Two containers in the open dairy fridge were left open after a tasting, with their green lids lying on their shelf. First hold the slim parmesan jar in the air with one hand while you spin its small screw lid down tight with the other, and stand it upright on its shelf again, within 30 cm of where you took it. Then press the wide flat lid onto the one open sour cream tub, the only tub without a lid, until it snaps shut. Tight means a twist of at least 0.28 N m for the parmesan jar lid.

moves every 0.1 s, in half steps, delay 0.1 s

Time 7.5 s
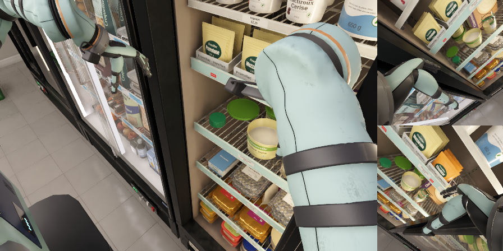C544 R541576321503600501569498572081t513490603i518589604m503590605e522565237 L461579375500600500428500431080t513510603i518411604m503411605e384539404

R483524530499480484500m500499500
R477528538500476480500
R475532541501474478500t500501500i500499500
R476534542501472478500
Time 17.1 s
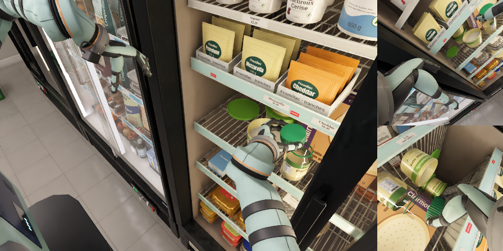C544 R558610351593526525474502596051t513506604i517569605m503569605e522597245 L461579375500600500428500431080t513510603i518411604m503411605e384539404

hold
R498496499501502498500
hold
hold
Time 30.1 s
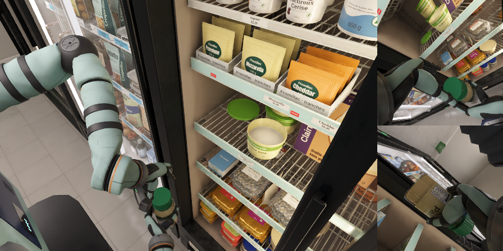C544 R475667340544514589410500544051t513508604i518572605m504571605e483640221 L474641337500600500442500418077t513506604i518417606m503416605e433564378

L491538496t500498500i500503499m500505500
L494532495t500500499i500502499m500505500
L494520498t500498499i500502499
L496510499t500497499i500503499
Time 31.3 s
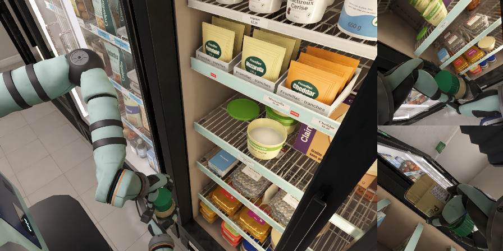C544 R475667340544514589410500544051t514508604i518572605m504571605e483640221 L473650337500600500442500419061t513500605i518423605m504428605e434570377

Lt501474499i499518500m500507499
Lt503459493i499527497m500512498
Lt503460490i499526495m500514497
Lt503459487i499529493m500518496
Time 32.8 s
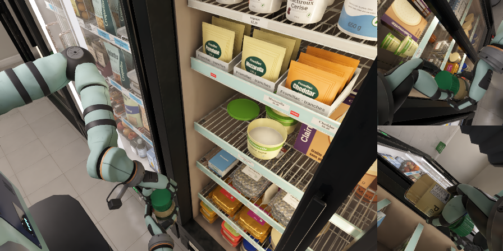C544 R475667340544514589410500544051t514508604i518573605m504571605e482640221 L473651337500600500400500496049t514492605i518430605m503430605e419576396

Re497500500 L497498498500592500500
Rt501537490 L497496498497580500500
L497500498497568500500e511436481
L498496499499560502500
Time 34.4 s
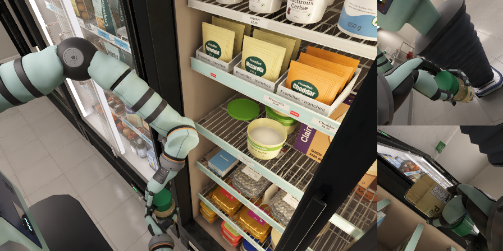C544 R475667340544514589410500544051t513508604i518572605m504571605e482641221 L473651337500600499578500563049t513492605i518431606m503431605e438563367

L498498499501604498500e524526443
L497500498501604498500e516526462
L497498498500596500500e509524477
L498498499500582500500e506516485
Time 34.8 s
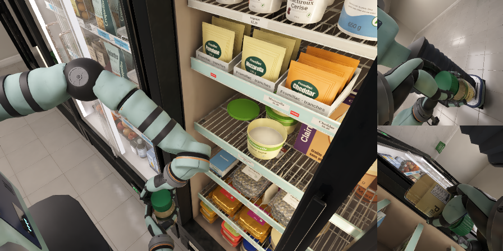C544 R475667340544514589410500544051t513508604i518572605m504571605e482640221 L473651337500600500600500492049t513493605i518431606m503431605e441568358

L498500499500550500500
hold
Lt499458487i500527493m501517495
hold
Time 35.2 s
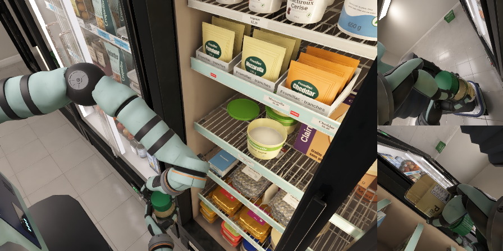C544 R475667340544514589411500545051t514508604i518572605m504570605e482641221 L473651337500600500596500471049t515493605i518431605m503431605e442569357

hold
hold
L496496499500518500500e502504501
L497498500500532500500e500504500
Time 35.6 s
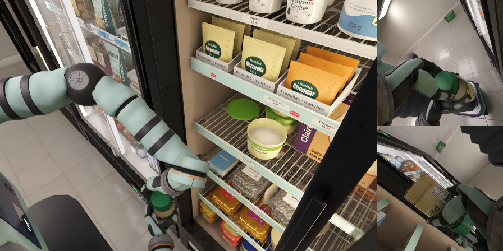C544 R475667340544514589411500545051t514508604i518572605m504570605e481641221 L473651337500600500594500466048t514492605i519431605m503431605e442569358

L497498500500538500500e501502498
L496496499500538500500e502500497
R497496500500496500500 L497496498500538500500e502500501
L498498499500538500500t496458487m501516496e501500498
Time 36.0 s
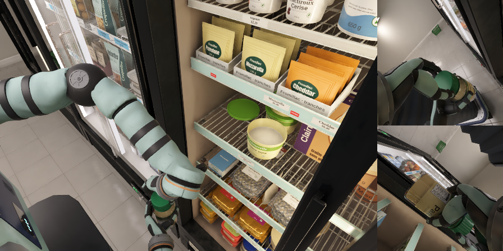C544 R475667340544514589411500545051t514508604i518572605m504570605e482641221 L473651337500600500582500442048t517493605i518431605m503432605e442569358

L497498500500540500500e500500503
L497496500501540498500e500500507
L497498500501538498500e500500507
L497496500500536500500t494458486e497504508
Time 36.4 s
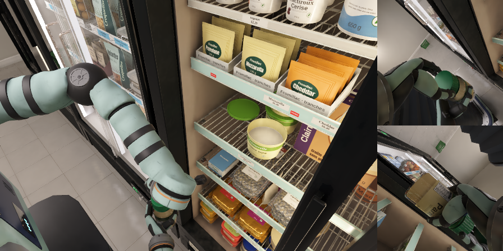C544 R475667340544514588411500545047t514509603i518571605m504568605e482641221 L473651337500600500563500422048t518493605i518431605m503432605e441570359

L497496500502530501500
L497498500500522500500t489457486
R497496500500498500500 L497496500500496500500
R497496500 L497496500t485457486
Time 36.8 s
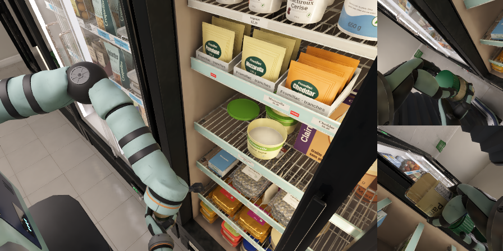C544 R475667340546514588412499547047t514509603i518571605m504568605e481641221 L473651337500600500556500417048t521492605i517431605m502433605e441570360

hold
Lt486457486m503515496
hold
Lt489470494i500518497m501510498
Lt497493500i500504500m500503500
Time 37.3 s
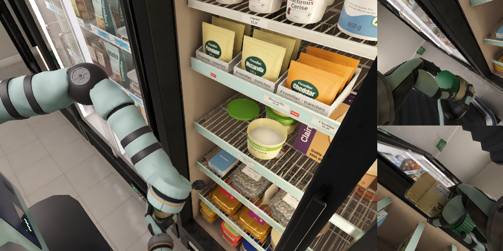C544 R475667340546514587412499547047t514509603i518571605m504568605e481641221 L473651337500600500558500419049t519493605i517431605m503432605e441570360

Lt500501500i500499500m499500500
Lt500501500i501499500m500499500
R497496500498494499500 Lt499501500i501498500m500498500
Lt499501500i500498500m501497500
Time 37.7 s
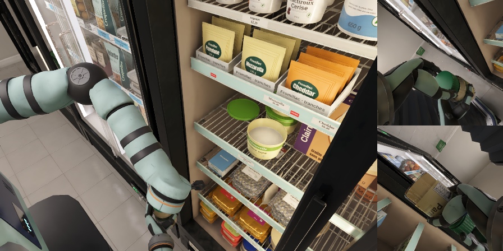C544 R475667340544514588411500545047t513510603i518571605m504568605e482641221 L473651337500600500557500418053t521496605i517429605m502431605e441570360

R496498499500498500500 Lt497506499i500493500m501493500
Lt494510499i500488500m502487499
Lt494507500i500491500m501490500
R497496500500502500500 Lt495502500i500497500m501496500
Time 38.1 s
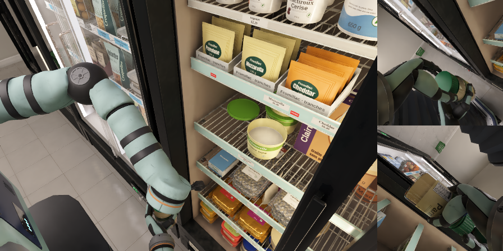C544 R475667340544514589410500544047t513510603i519571605m504568605e482641221 L473651337500600500556500417072t516504604i517418606m503419605e441570360

L497496500t497501500i500499500m500498500
L497490500
L497480500t499504500i500496500m500496500e498494506
L496468499e497488508
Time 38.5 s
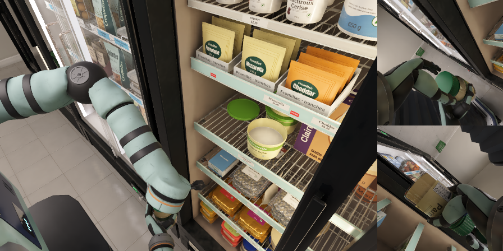C544 R475667340544514588411499545047t513510603i519571605m504568605e482641221 L473649337500600500556500417076t513505604i517416606m503417605e441569360

R500496500 L491462506500498500500t500502500
R510490500500504500500 L477462515498494503500
R524482501500508500500 L460468528495490506500
R544472505500512500500t504535491 L439474542495486511500
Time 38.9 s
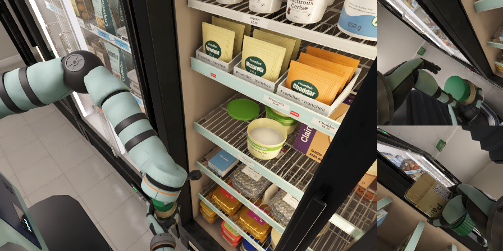C544 R478666340547514587412499548047t513510603i519571605m504568605e483640221 L469642340498600498560500420080t513507604i517414605m503415605e438564367

R560464507499516502500 L425480552492482514500
R572458506499520502500 L417484556492482514500
R578454505499522502500 L415484555494482515500
R578450505500522500500 L414484553494482515500e448498571
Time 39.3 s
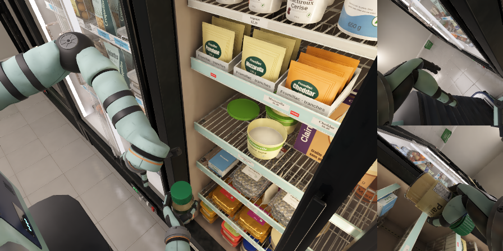C544 R495657341558516580420498559047t513510603i519571605m504568605e491635221 L452638351489599492570502428080t513507604i517414605m503415605e429560383

R579450504500522500500 L412484552494482515500
R578450502500522500500 L412484552492482514500
R576450504502522501500 L412484552492484514500
R576450504502522501500 L411486551494484515500
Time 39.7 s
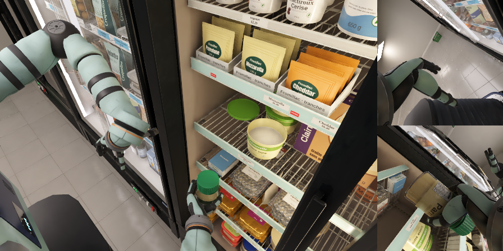C544 R513647342570516569430498572047t513510603i519571605m504568605e498628223 L433635363481597484578505437080t513507604i517414605m503415605e414559398

R576448504500522500500 L411486551494482515500
R576448504499524502500 L413484551495482514500
R577450507499524502500 L413486551495484514500
R577450507500524500500 L417486549494484515500
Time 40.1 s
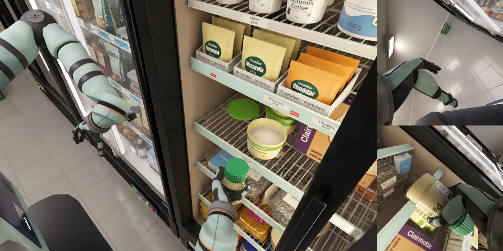C544 R531637343581517556444497583047t513510603i519571605m504568605e506621226 L414632374474594476585510448080t513507604i517414605m503415605e396556408

R580452506500524500500 L425486544493486512500
R581458507499524502500 L445490531496490509500
R583464509497526500500 L464494518498492506500
R585474510497526500500 L482496507
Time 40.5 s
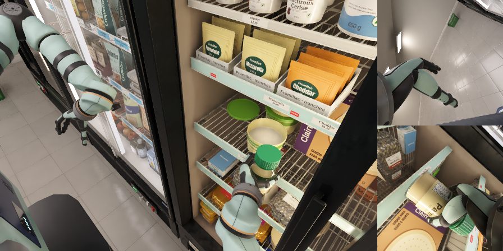C544 R550628344590518540460498592047t513510603i519571605m504568605e513615233 L402630381470591470588514455080t513507604i517414605m503415605e383553411

R586484511498526503500 L494496501
R588496512496526502500
R582508513497524500500 L498498499
R565518513497520500500
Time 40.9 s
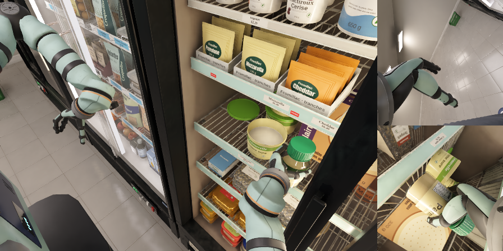C544 R571628346596520521478499598047t513510603i519570605m504568605e515614244 L402630381470591470588515455080t513507604i517414605m503415605e383552411

R546524511497516500500
R526524509
R511518505500504500500
R500510503
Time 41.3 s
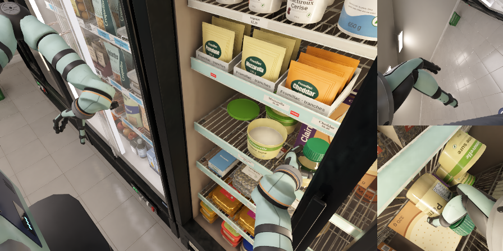C544 R578633348597521514486500599047t513510603i519570605m504568605e515617250 L401630381470591470588515455080t513507604i517414605m503415605e383552411

R497504500
R498504499
Rt505536492m500488496
hold
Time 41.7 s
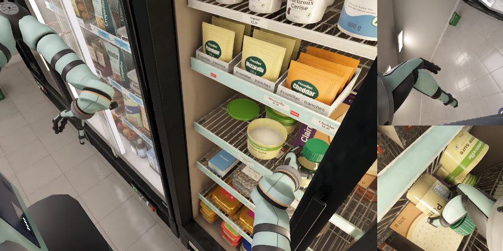C544 R578633348597521513486500599047t512510603i518570605m503568605e514617251 L401630381470591470588515455080t513507604i517414605m503415605e383552411

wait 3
L501498498
hold
Rt507536491
hold
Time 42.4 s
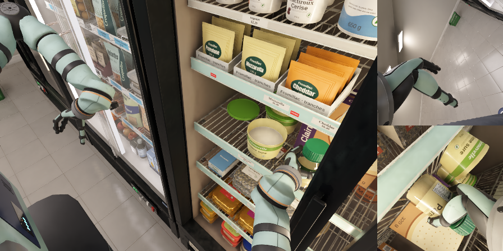C544 R578633348597521513486500599047t512510603i518570605m503568605e514617251 L401630381470591470588515455080t513507604i517414605m503415605e383553411

hold
R498498499
hold
R500498500
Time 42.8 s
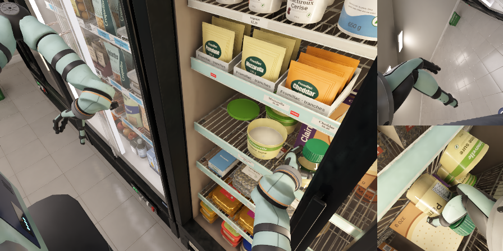C544 R578633348597521513486500599047t514509604i518570605m503567605e515617251 L402630381470591470588515455080t513507604i517414605m503415605e383553411

hold
hold
hold
R498496499
hold
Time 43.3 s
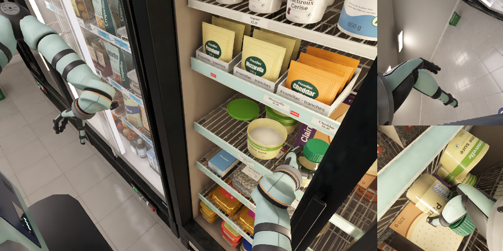C544 R578633348597521513486500599047t514509604i518570605m503567605e515617251 L402630381470591470588515455080t513507604i517414605m503415605e383553411

hold
Rt503536491
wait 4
Rt503531494i499480498m500490497
Rt501513499i499492500m500496499
Rt500499500i500500501m500501500
Rt500499500i500501500m500501500
Rt500499500i500501500m500502500
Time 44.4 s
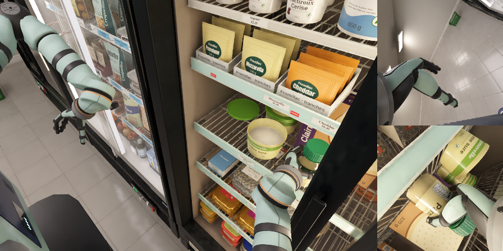C544 R579633348597521513486500599051t514507604i518573605m503569605e515617251 L402630381470591470588515455080t513507604i517414605m503415605e383553411

Rt500499500i500501500m500502500
Rt500496500i500503500m500505500
Rt499490500i500509500m500510500
Rt499484499i500512500m500514500
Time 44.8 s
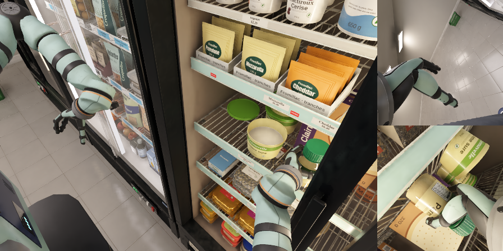C544 R579633348597521513486500599057t514504604i518576605m503572605e515617251 L402630381470591470588515455080t513507604i517414605m503415605e383553411

Rt499489500i500510500
Rt499495500i500503500
Rt499501501
hold
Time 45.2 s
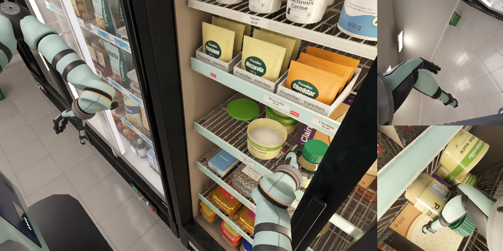C544 R579633348597521513486500599081t513492604i518586605m503585605e515617251 L402630381470591470588515455080t513507604i517414605m503415605e383553411

hold
hold
R492500497t500499500i500501500m500502500
R484502495i499501500
R470496493
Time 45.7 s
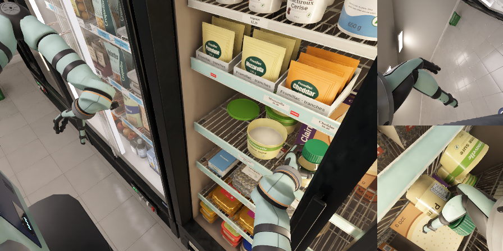C544 R577633348597521513486500599081t512492604i518587605m503586605e514617250 L402630381470591470588515455080t513507604i517414605m503415605e383553411

R459490492
R448490489497498498500i500499500
R441490489494494495500t500501500m500499500
R441494489486490492500
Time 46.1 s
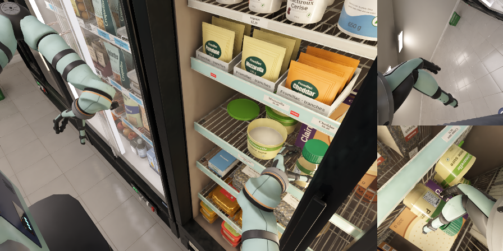C544 R567632346597520515484503599081t512492604i517586605m503587605e513619245 L402630381470591470588515455080t513507604i517414605m503415605e383553411

R443496490478488489500t500501500i500499500m500498500
R449498492470484483500
R456500495464480481500t500501500i500499500
R461500499460478480500
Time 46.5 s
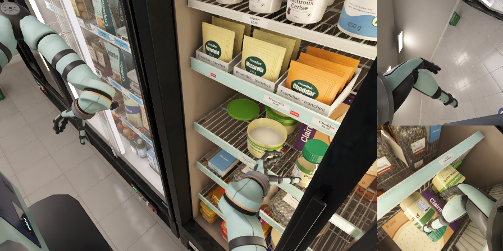C544 R555632345596512523474526593079t512493604i517585605m503585605e515613241 L402630381470591470588515455080t513507604i517414605m503415605e383553411

R463500503458476479500t500502500i500499500m500499500
R464498508459476478500
R465498511459478478500t500502500i500498500
R464498516458478479500t500501500i500499500m500499500
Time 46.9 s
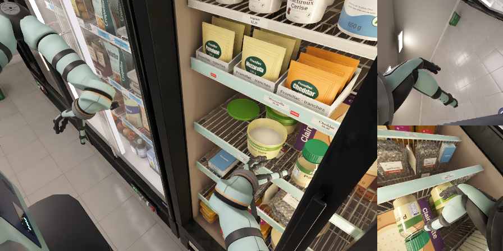C544 R548632347593505537467558574076t512495604i517583605m503584605e520603243 L402630381470591470588515455080t513507604i517414605m503415605e383553411

R463498517457478478500i500499500m500498500
R463498517457478478500
R464498518458478479500t500501500i500499500m500498500
R464498518458478479500
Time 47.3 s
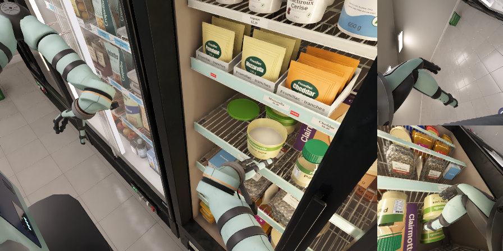C544 R540633351586505551469584545074t513496604i517582605m503582605e523595251 L402630381470591470588515455080t513507604i517414605m503415605e383553411

R463498520458478479500t500502500i500499500
R463498520458478479500t500501500m500499500
R466496520459478478500i500499500
R468496524461478476500
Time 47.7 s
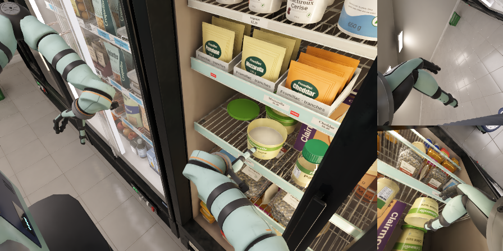C544 R532633356577509563480597511071t513498604i517581605m503581605e524589262 L402630381470591470588515455080t513507604i517414605m503415605e383553411

R470496528463476476500m500499500 L498498499
R478494533467476471500
R483492540469476468500t500501500i500499500
R487492545473474465500
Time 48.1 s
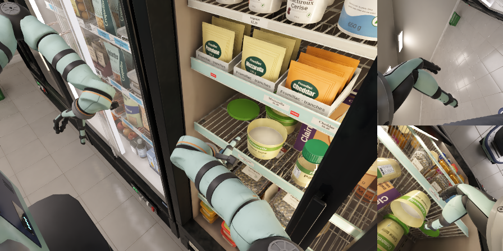C544 R527633364567511574503598483070t513498604i517580605m503581605e522586274 L402630381470591470588515455080t513507604i517414605m503415605e383553411

R490492547474474464500m500499500
R493494550474474464500
R493494550477472463500
R493494550477472463500
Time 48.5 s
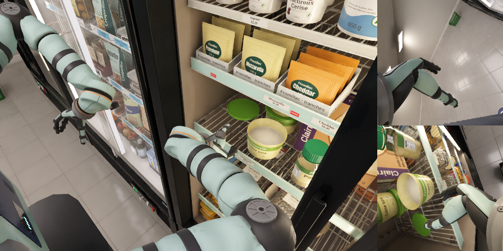C544 R525632376553510584534588468068t513499604i517580605m503580605e518584286 L402630381470591470588515455080t513507604i517414605m503415605e383553411

R496494549476474462500t500501500
R497494548474474464500
R496494549476472465500i500499500m500499500
R498496550477472463500
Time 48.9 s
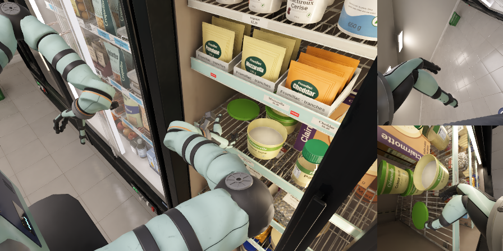C544 R524631388538514592564568464067t513500604i517579605m503580605e513582295 L402630381470591470588515455080t513507604i517414605m503415605e383553411

R501496550476472462500
R501496550474474464500
R500498547478474466500
R500496540481476469500
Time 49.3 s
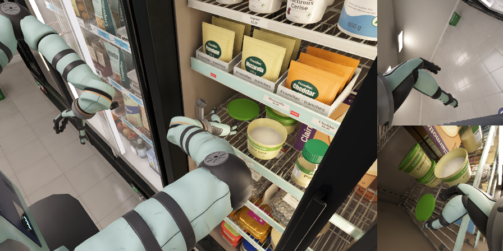C544 R523632400523523595586540469067t513500604i517579605m503579605e507581304 L402630381470591470588515455080t513507604i517414605m503415605e383553411

R502496531483482475500
R502496521487488483500
R499498514493492490500
R499498504496496495500
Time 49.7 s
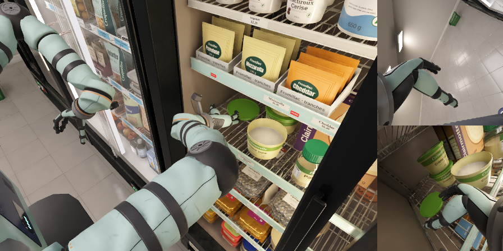C544 R524632406517529594594524476067t513500604i517579605m503579605e504580308 L401630381470591470588515455080t513507604i517414605m503415605e383553411

hold
hold
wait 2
R500498493
hold
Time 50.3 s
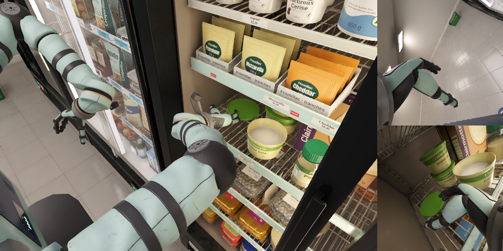C544 R524632406517530594594523476067t513500604i517579605m503579605e504580308 L401630381470591470588515455080t513507604i517414605m503415605e383553411

R501496496
hold
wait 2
L500500497
L500504497
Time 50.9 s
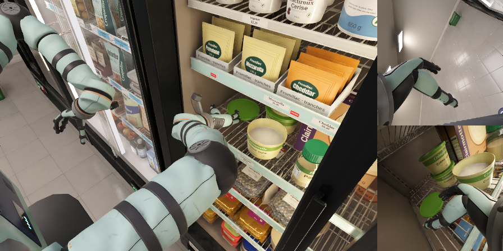C544 R524632406517530594594523476067t513500604i517579605m503579605e504580308 L402630381470591470588515455080t513507604i517414605m503415605e383553411

Re502500501 L500508497e504508498
R500496497 L500512497e504512498
R500496497e506508499 L500516497e503520500
R500490497e507506498 L500516497e502520501
